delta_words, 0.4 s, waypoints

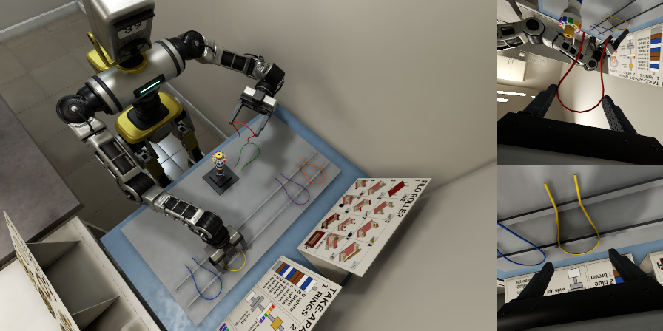R 7 915 91, 35 87 -35, 71 0 71, 98. L 30 658 459, -45 20 -87, 89 3 -45, 82. Base. Camera 984, 6 90 44, 100 -6 0

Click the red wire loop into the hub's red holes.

R away 1 tipaway 0 L left 55 down 4 near 21 tipnear 11 cw 4 tipleft 4 close 10 B499500500
